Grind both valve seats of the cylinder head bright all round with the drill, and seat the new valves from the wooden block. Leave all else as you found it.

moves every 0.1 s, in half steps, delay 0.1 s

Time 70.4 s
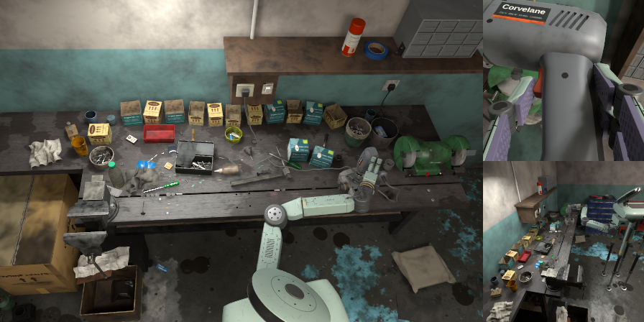C556 R673859493545519587497403523052e558868428

R495490503
R495490503
R493492503
R493492503507502497500
R492490503
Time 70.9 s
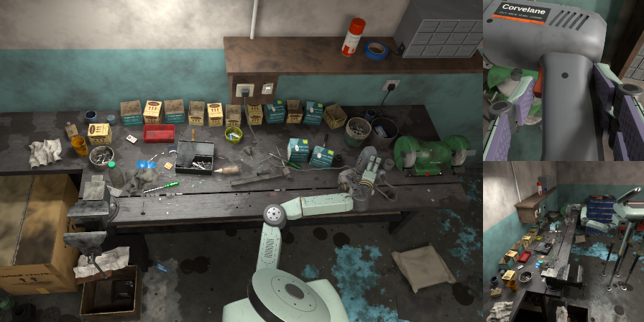C556 R672859494546519587496403524052e557868428

R492490501
R492492499
R492492499
R492492499
R490490497e492494501
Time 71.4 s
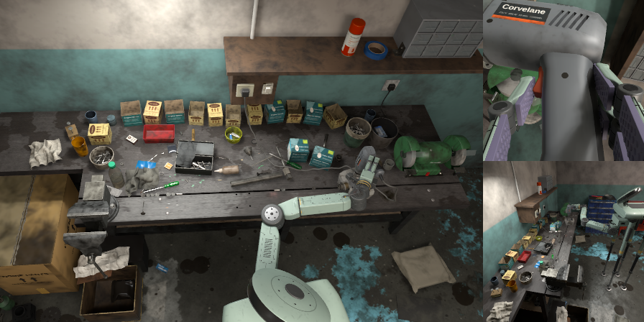C556 R670859494547519586495403524052e555869428

R491492495
R493492495
R493494495
R493492495
R495494493
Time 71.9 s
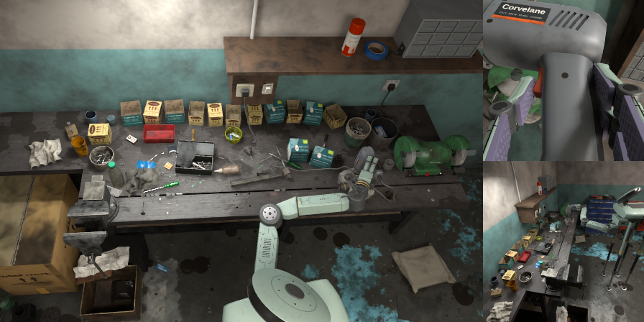C556 R669859493547518586494403524052e552869428

R497496492
R499500492
R499502492
R499500492
hold
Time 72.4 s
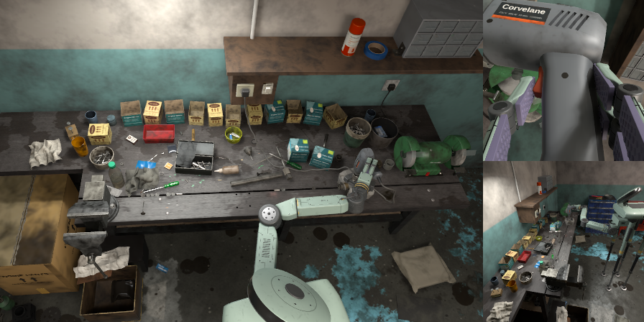C556 R669861492547518586494403523052e552870428

R497490493
R497490493
hold
R499492496
hold
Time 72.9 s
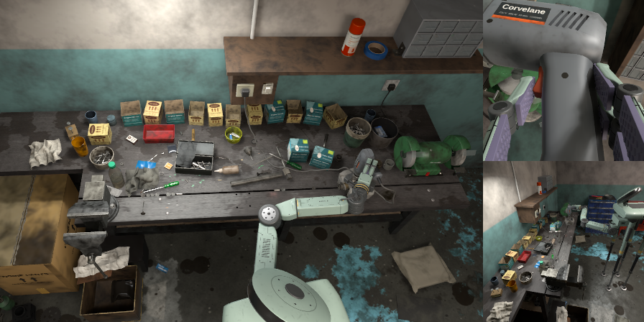C556 R669861491547517586494403522052e552870428

hold
hold
hold
hold
hold
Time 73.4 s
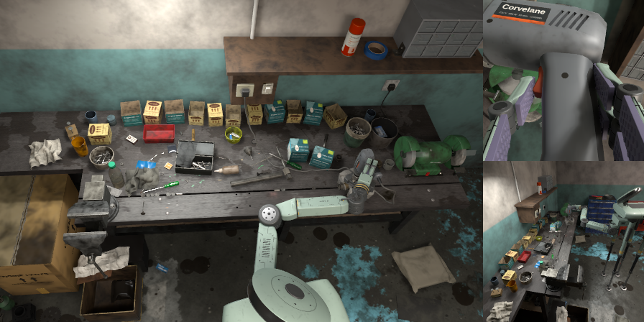C556 R669861491547517586494403522052e552870428

hold
hold
hold
hold
hold
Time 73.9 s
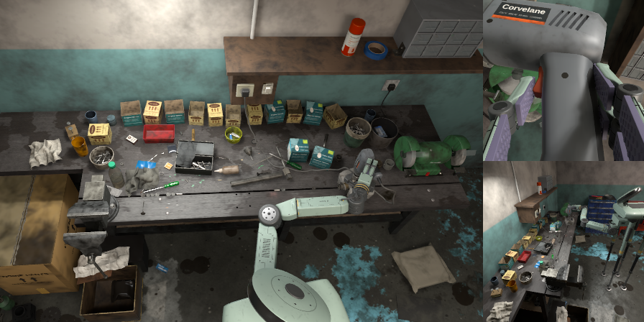C556 R669861491547517586494403522052e552870428

hold
hold
hold
hold
R495488493
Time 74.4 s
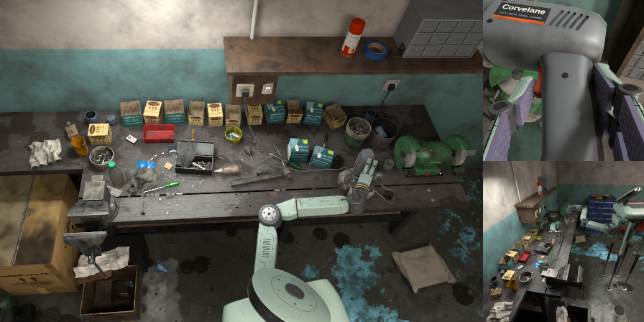C556 R669861491547517586494403522052e552870428

R493484491
R494482489
R497484490
R501490490
R503494490
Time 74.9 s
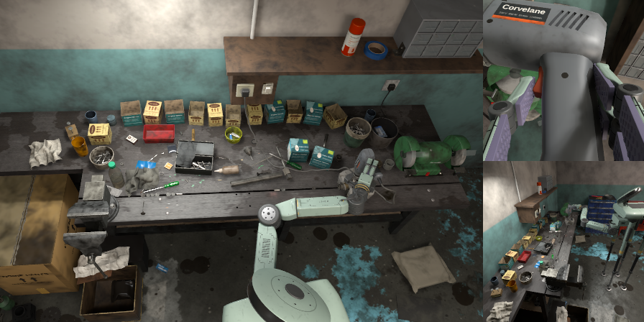C556 R668859490547516587494403522052e552870428

R505494493
R507494493
R507494493
R507494495
R507494497
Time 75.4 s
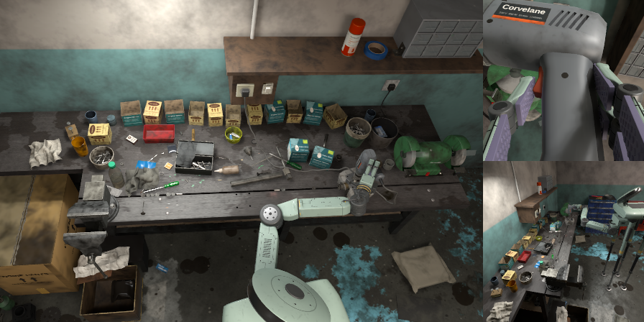C556 R670859489547516587495402521052e554869428

R507492497
R507492497
R507492497
R508492499
R508490499e508494499
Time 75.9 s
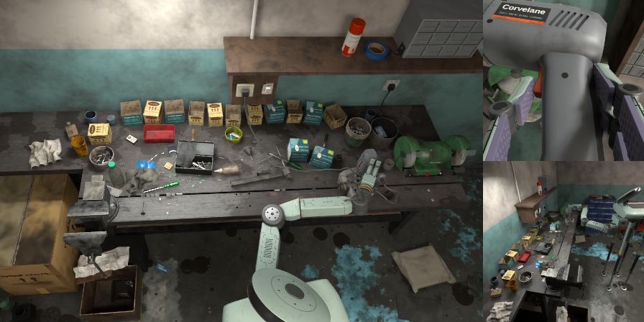C556 R672859490546517587496402521052e555869428

R506490501e506492499
R504492501
R504494503
R504492503
R504490503
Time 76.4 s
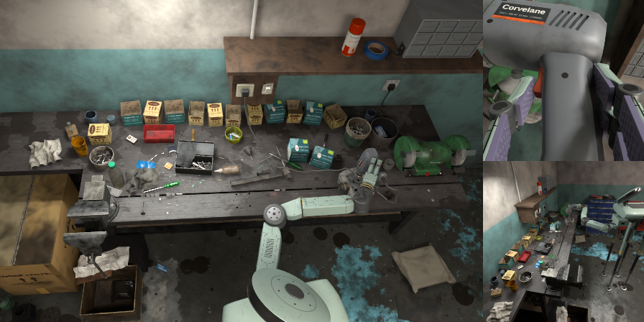C556 R673859492546518587497402522052e557868428

R501490504
R501490504
R499490506
R499490504
R497490504
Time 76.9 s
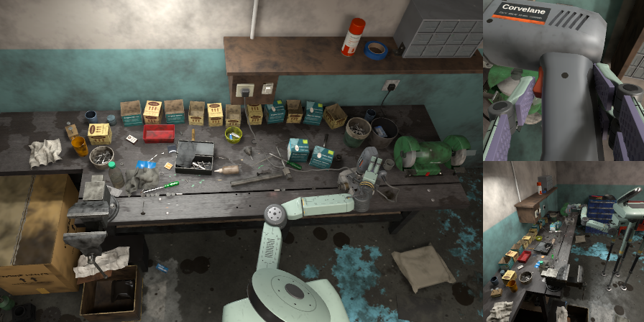C556 R673859493546519587497403523052e558867428

R497492506
R495492505
R493492505
R493490503
R491492505
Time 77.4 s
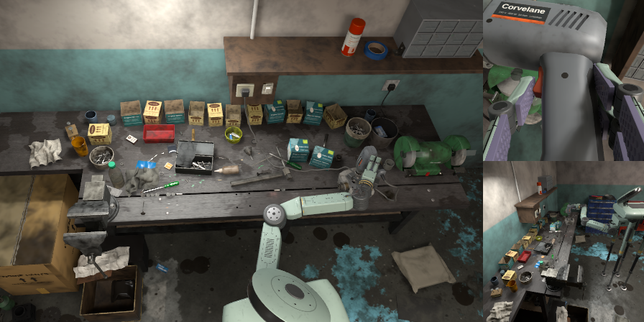C556 R672859494546520586497403524052e556868428

R492492503
R490492503
R490490501
R490492501
R490492499
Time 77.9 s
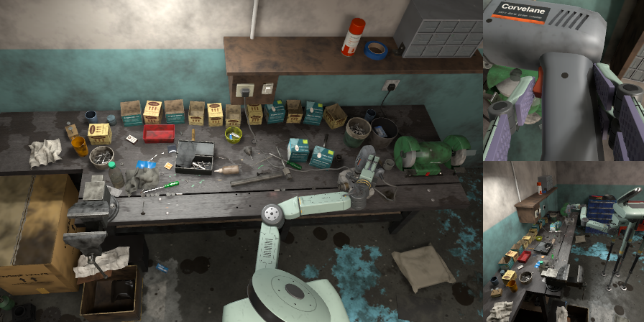C556 R670859495547519586495403524052e554868428

R490492499
R490492497
R491494495
R491494495
R493494495
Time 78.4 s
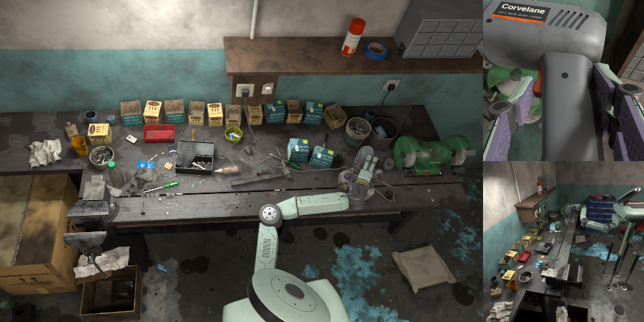C556 R668859494547519586494403524052e553869428

R493494495
R495494493
R493492491
R495492491
R495494491
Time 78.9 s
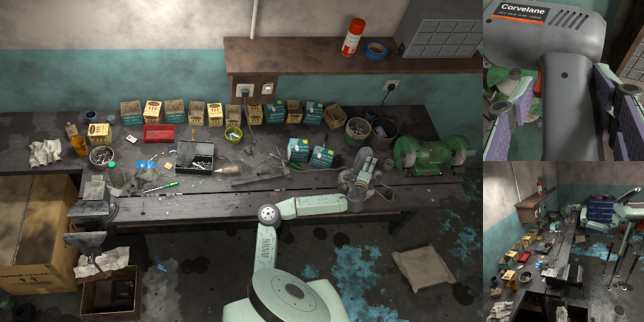C556 R667859492548517586494403523052e551870428

R497496490
R499494490e502486498
R499494490
R499492490
R501494490
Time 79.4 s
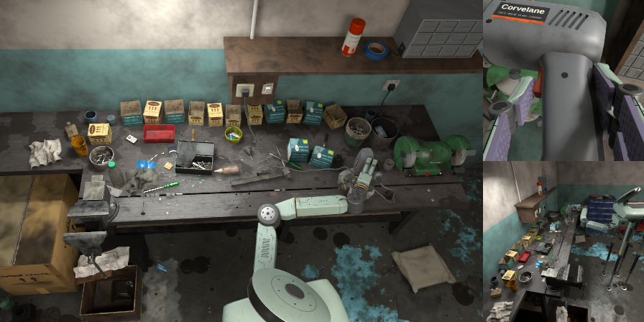C556 R668859490548516587494403521052e551869428

R503494490
R505494491
R505494491
R505494491
R507494491
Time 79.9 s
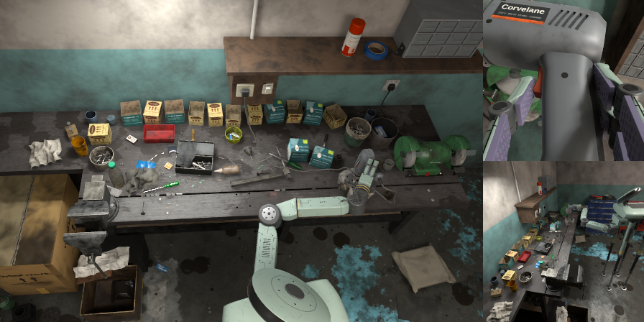C556 R669859490547516587494402521052e552869428

R507492493
R509492493
R509492495
R509492493
R509492495
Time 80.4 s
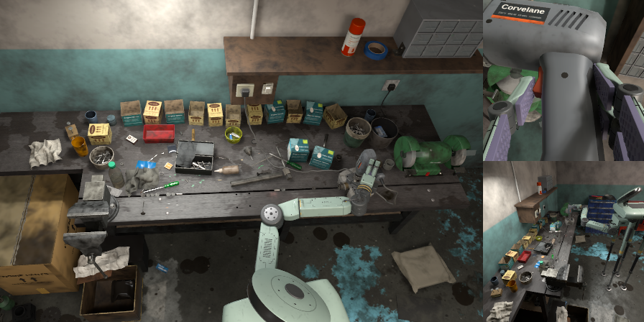C556 R671859490546516587495402521052e554869428

R508492497
R508492499
R508492497
R508490497
R508490499
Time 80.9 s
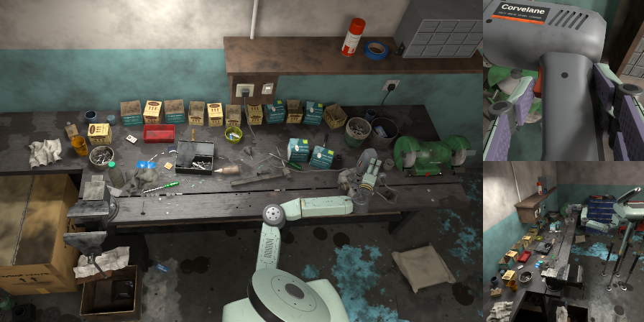C556 R672859491546517587496402521052e556869428

R506490501
R506490501
R504490503
R504492503
R501490504
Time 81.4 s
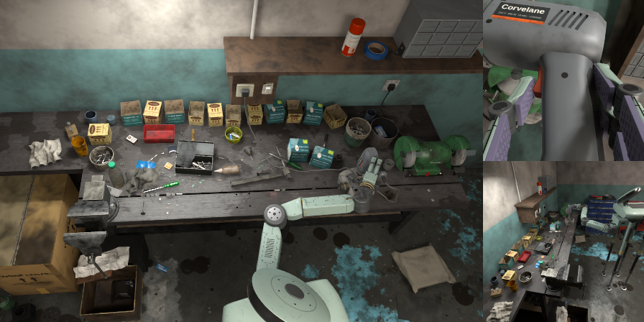C556 R673859492546519587497403523052e558868428

R501490504
R499490504
R497492504
R497490504
R495490505
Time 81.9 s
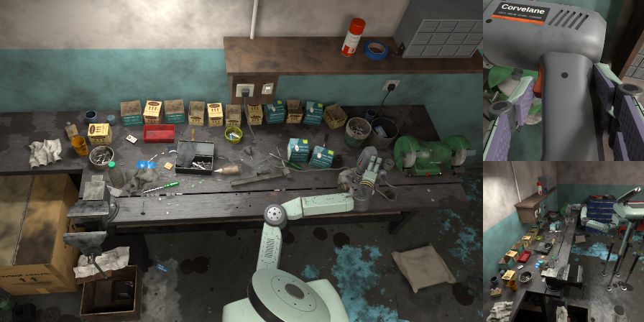C556 R673859494546520587497403524052e557868428

R493492503
R493492503
R493492503
R492490503e490496501
Re492498501
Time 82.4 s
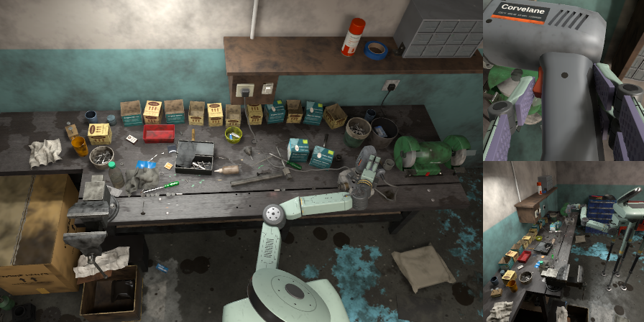C556 R671859495547520586496403524052e556868428

hold
hold
hold
hold
hold
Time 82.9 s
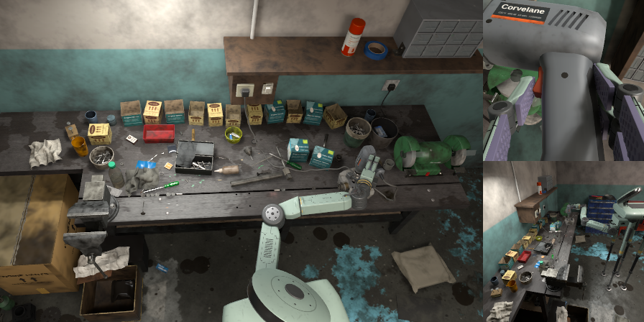C556 R671859495546520586496403524052e555868428

hold
R496492499
R492492501
R490492501
R490492499
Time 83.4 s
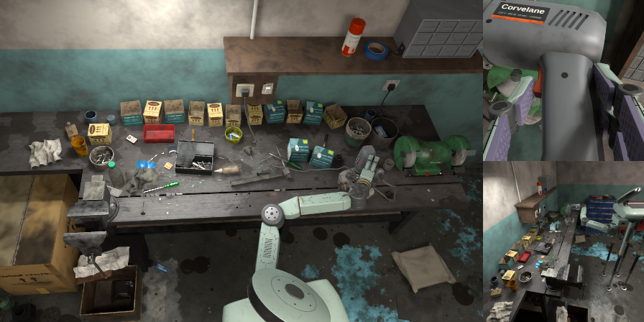C556 R670859495547519586495403524052e554868428

R492492497
R492492497
R491492495
R491494495
R493494493
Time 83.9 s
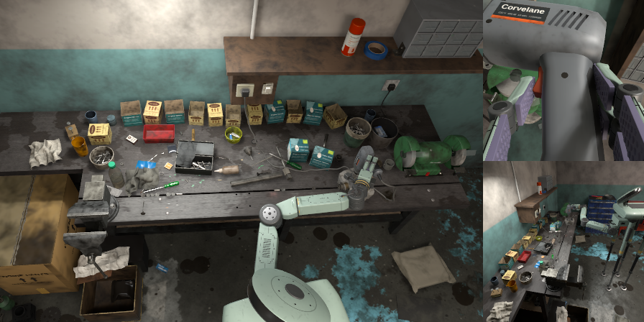C556 R668859494547519586495403524052e553869428

R495494493
R493494493
R493492493
R495492491
R497494490
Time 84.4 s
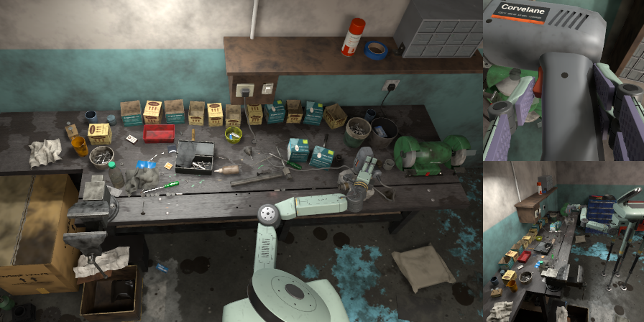C556 R667859492548517586494403523052e551870428

R497494490
R497494490
R499494492
R501494490
R503494490
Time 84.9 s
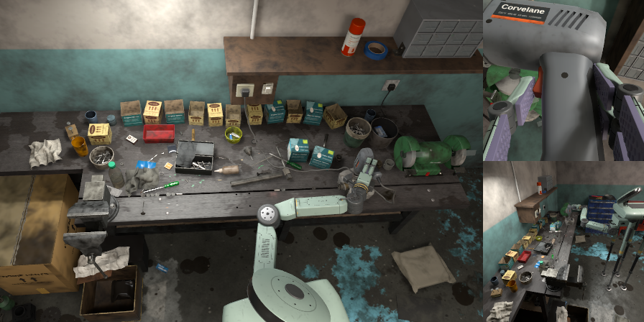C556 R668859491547516587494403522052e551870428

R504494488
R503494490
R505494491
R505494493
R507494493
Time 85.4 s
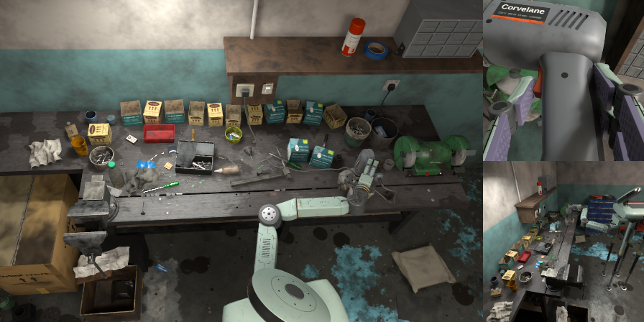C556 R669859490547516587494402521052e552870428

R507492491
R509492491
R509492493e510486497
R509492495
R509492495
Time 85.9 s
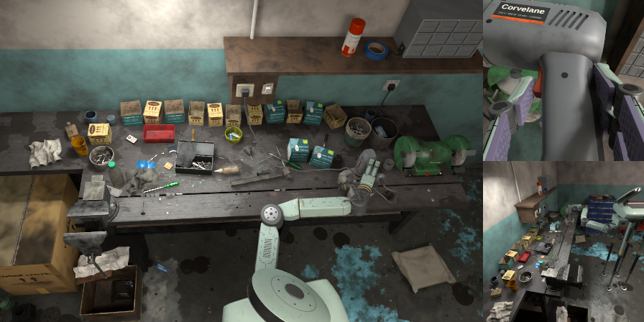C556 R671859490546516587495402521052e554869428

R508492497
R508492499
R508492499
R508490499
R508492499
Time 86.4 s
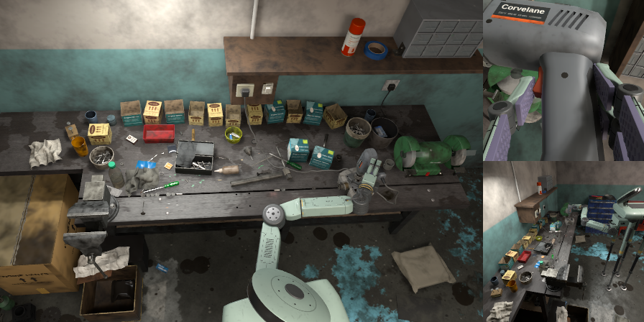C556 R672859491546518587496402521052e556868428

R506490501
R506490501
R504490503
R504490503
R502490502
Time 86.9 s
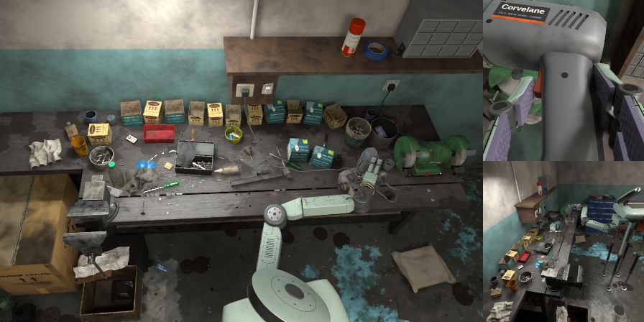C556 R673859492546519587497403522052e557868428

R501490504
R499490504
R497490504
R497490504
R495492505
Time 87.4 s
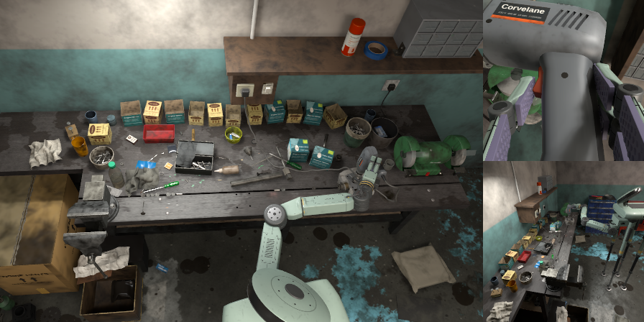C556 R673859494546519587497403523052e557868428

R495492505
R493490503
R492490503
R492490503
R490492503
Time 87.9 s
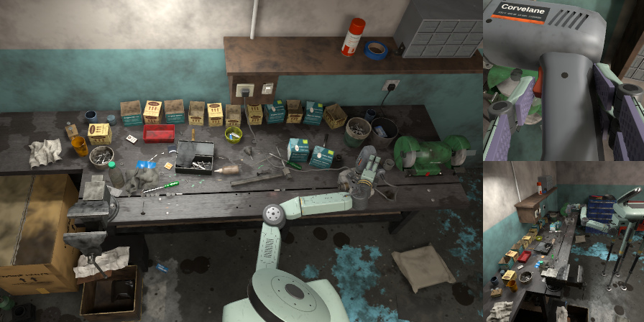C556 R671859495547520586496403524052e556868428

R492492501
R490492499
R490492499
R490492497
R490492497
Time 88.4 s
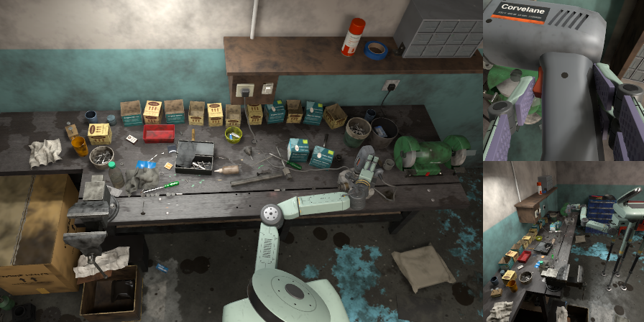C556 R669859494547519586495403524052e553869428

R491494495
R491492495
R493492495
R495494493
R495494491e496490499
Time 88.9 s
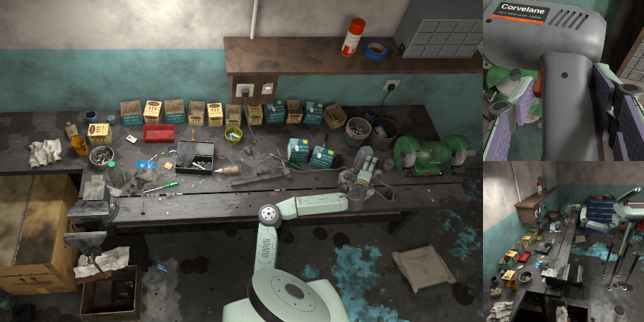C556 R668859493548518586494403524052e552870428

R495494491
R495492491
R495494491
R497494492
R497494492
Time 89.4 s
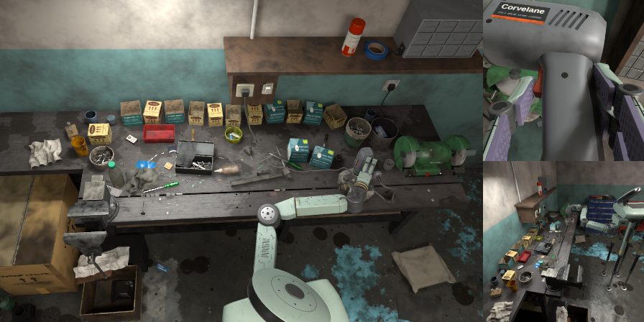C556 R667859492548517586493403523052e551869428

R501494492
R503498492
R505502493
R505504493
R505500493
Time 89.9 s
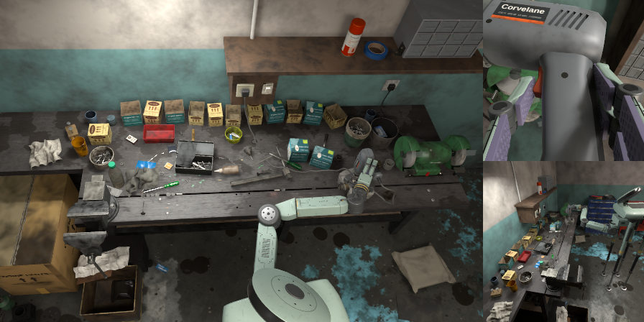C556 R669861491547516587494403522052e552870428

R503494492
R503490492
R503490492
hold
hold
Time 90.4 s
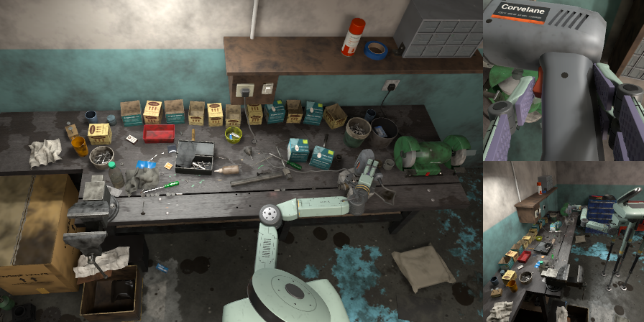C556 R669861491547517587495402522052e553870428

hold
hold
hold
hold
hold
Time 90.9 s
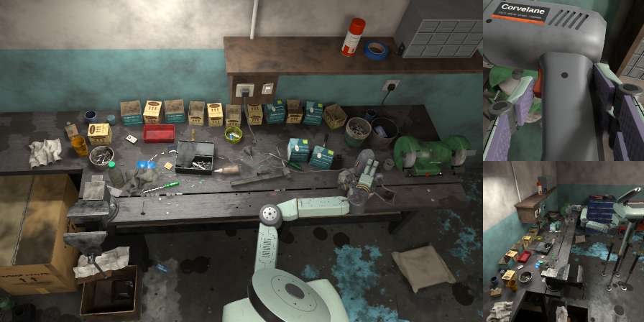C556 R669861491547517587495402521052e553870428

hold
hold
hold
R504486488
R506482487
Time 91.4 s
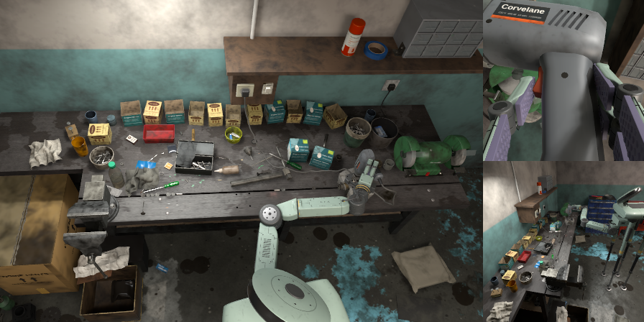C556 R670861490547516587495402521052e553870428

R508482485
R508484487
R510488489
R511492494
R510494497
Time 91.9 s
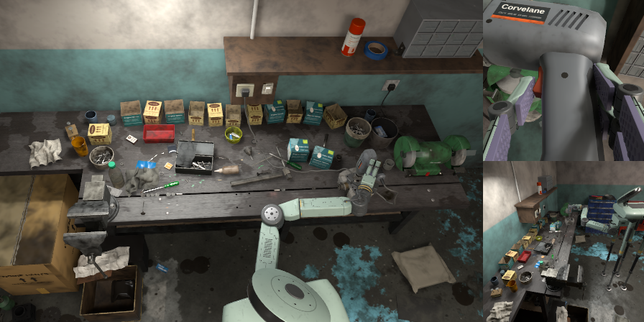C556 R671859489546516587496402520052e555869428

R508492499
R508490499
R508490499
R508492501
R508492501
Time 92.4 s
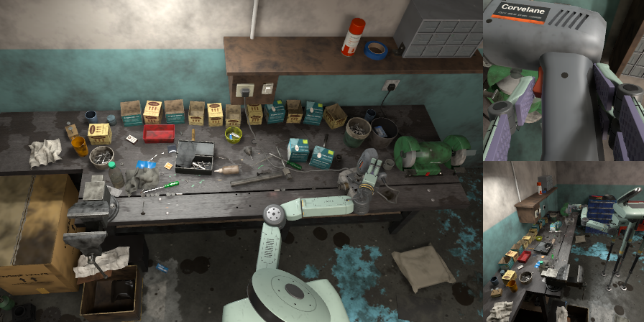C556 R673859491546518587497402522052e557868428

R506490501
R506490501
R504490503
R503490505
R501490504e496502501
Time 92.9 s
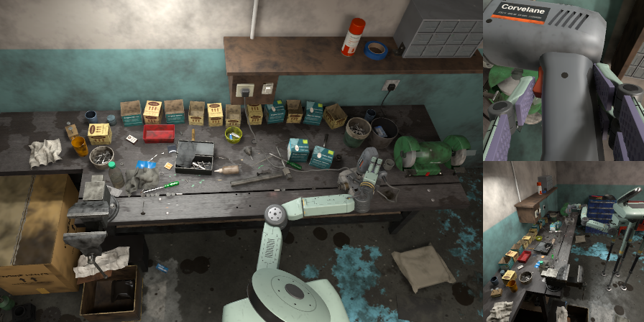C556 R673859493546519587497403523052e558868428

R499490504e496502501
R497490504e494502501
R495492505
R495490505
R495490505
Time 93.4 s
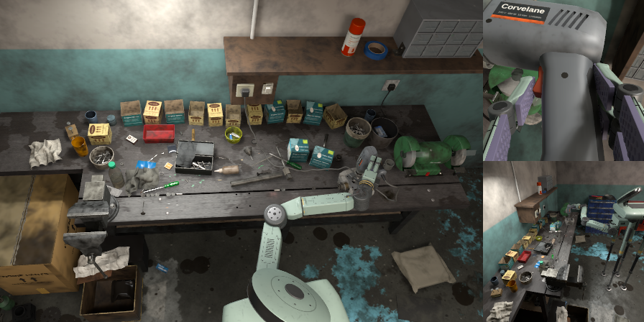C556 R672859494546520587497403524052e557867428

R493490503
R492490503
R490490503
R490490503
R490492501
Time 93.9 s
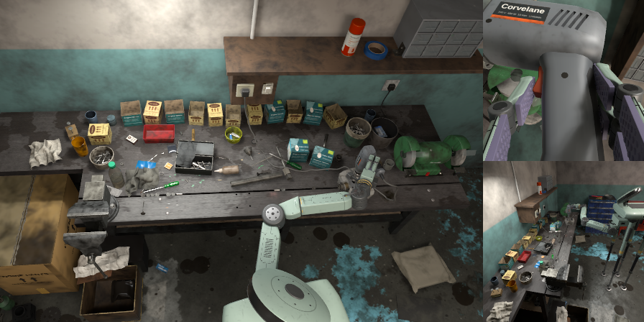C556 R671859495547520586496403525052e556868428

R490492499
R490492499
R490490499
R490492497
R489494494
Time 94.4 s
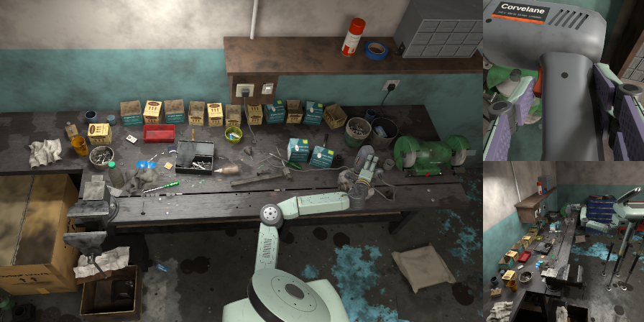C556 R669858494547519586495403524052e553869428

R491494493
R491494495
R493494493
R493494491
R493492491
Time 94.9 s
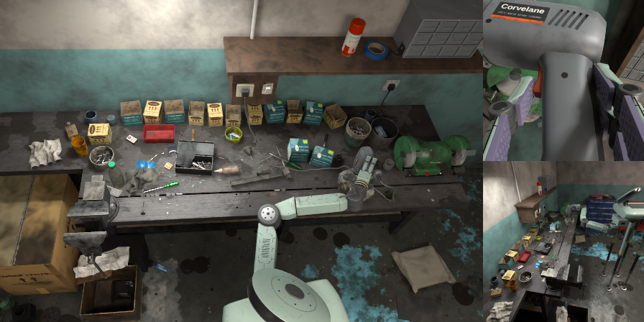C556 R667859493548518586494403523052e551870428

R495494491
R497494492
R497496490
R498494488
R500494488e504486499
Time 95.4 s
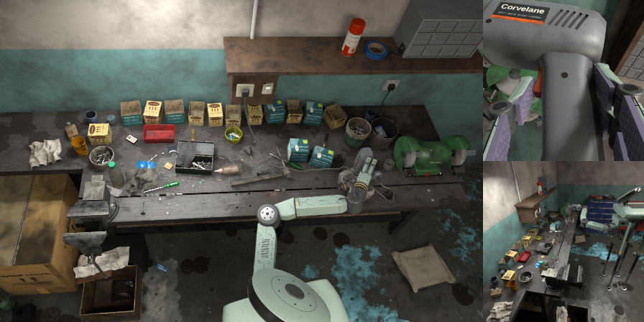C556 R667859491548516586493403522052e550870429

R501494490e506484499
R503494490
R503494490
R506496489
R505496491
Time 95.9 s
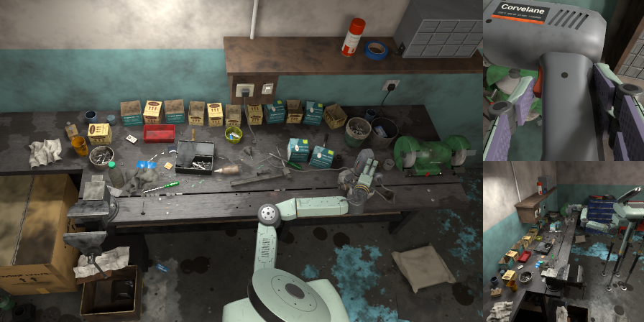C556 R668859490547516587494402521052e551869428

R507494491
R507494491
R509492491
R509494493
R511492495
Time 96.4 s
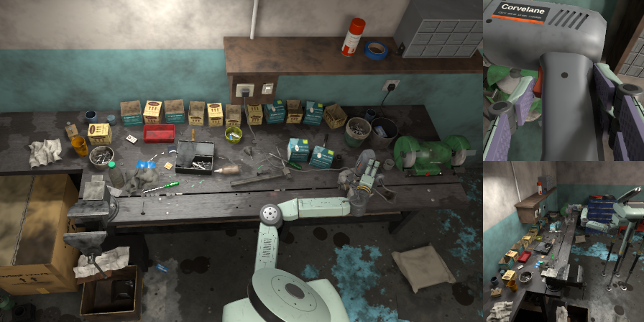C556 R670859489546516587495402521052e554869428

R511492495
R511492495
R509492495
R508492497
R510490497
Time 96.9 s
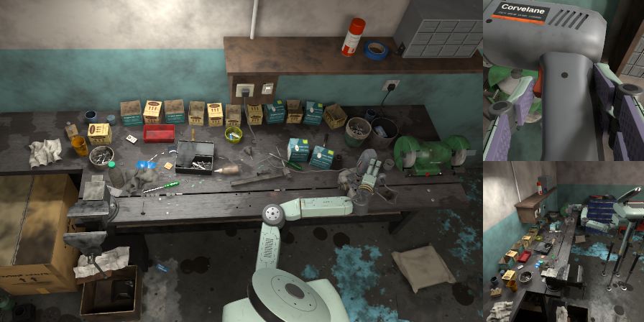C556 R672859490546517587496402521052e556868428

R510490499
R508490501
R506490501
R506490501
R506492501
